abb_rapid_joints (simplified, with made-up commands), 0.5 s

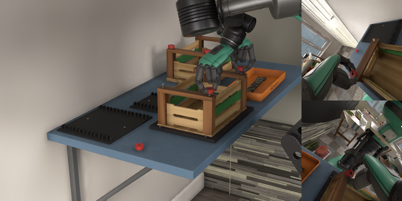R joints 72 35 -87 91 105 -103 -122, 355 -125 165, -1 0 -100, -100 -1 1, 19, tips 15 31 124, 24 65 125, 6 63 124, -10 43 56, -22 41 51. L joints 80 34 -104 122 52 -111 149, 355 122 166, 0 0 -100, -51 -86 0, 19, tips 15 -29 124, 24 -62 126, 6 -64 125, -10 -43 56, -22 -42 51. Torso joints 353. Base. Camera -285 1435 667, 51 -79 -35, -84 -54 -3
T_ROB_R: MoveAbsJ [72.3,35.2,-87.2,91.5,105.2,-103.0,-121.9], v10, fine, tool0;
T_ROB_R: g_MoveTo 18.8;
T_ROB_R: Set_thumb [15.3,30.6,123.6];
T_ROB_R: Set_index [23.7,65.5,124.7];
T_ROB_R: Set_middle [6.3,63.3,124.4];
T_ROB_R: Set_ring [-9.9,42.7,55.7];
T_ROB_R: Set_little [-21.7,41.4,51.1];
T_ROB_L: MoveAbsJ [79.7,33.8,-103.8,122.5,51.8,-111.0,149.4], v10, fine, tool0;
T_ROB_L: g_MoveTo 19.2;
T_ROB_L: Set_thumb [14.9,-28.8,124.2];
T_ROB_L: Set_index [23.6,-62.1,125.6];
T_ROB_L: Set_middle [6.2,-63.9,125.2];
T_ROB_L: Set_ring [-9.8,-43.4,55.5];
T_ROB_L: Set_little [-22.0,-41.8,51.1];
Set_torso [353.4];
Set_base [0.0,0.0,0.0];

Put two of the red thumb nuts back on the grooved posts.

T_ROB_R: MoveAbsJ [71.9,35.1,-87.3,91.1,104.8,-102.7,-122.3], v10, fine, tool0;
T_ROB_R: g_MoveTo 4.4;
T_ROB_R: Set_thumb [16.9,43.3,119.7];
T_ROB_R: Set_index [22.6,58.8,123.1];
T_ROB_R: Set_middle [6.1,58.2,122.3];
T_ROB_R: Set_ring [-10.0,42.9,55.3];
T_ROB_R: Set_little [-21.1,40.6,51.8];
T_ROB_L: MoveAbsJ [79.3,33.6,-104.0,122.0,51.3,-110.8,149.4], v10, fine, tool0;
T_ROB_L: g_MoveTo 3.9;
T_ROB_L: Set_thumb [15.5,-39.5,121.3];
T_ROB_L: Set_index [23.2,-57.6,124.2];
T_ROB_L: Set_middle [6.3,-57.1,122.5];
T_ROB_L: Set_ring [-9.9,-43.7,55.3];
T_ROB_L: Set_little [-21.6,-41.8,51.1];
